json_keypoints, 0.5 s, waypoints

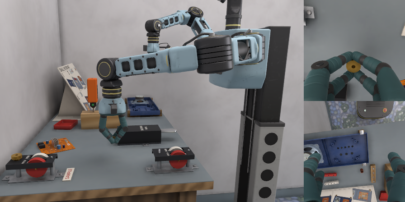R 381 -256 255, 0 0 -100, 0 100 0, 112, tips 19 -66 131, 19 66 131, -19 66 131, -19 -66 131. L 528 322 75, 0 0 -100, 98 18 0, 0, tips 19 2 130, 19 -9 131, -19 -6 131, -19 5 131. Base. Camera 428 1073 353, -3 -98 -20, -100 3 1
{"right": {"points": [381.5, -256.0, 374.7, 381.3, -321.7, 254.6, 381.3, -190.0, 254.7], "thumb": [18.6, -65.9, 131.2], "index": [18.6, 65.7, 131.2], "middle": [-18.6, 65.7, 131.2], "ring": [-18.6, -65.7, 131.2]}, "left": {"points": [527.8, 321.7, 195.3, 537.8, 323.5, 75.3, 518.1, 319.9, 75.3], "thumb": [19.1, 2.5, 130.2], "index": [18.6, -9.0, 130.6], "middle": [-18.6, -6.4, 130.6], "ring": [-18.6, 5.1, 130.8]}, "base": [0.0, 0.0, 0.000]}

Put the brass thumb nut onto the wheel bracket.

{"right": {"points": [381.3, -255.7, 374.8, 381.2, -321.5, 254.7, 381.1, -189.8, 254.8]}, "left": {"points": [473.7, 357.2, 204.6, 480.0, 365.1, 84.7, 468.2, 349.0, 84.6], "thumb": [18.1, -5.5, 126.2], "index": [18.6, 5.5, 123.6], "middle": [-18.6, 9.1, 123.1], "ring": [-18.6, -9.9, 122.8]}, "base": [0.1, 0.0, 0.000]}
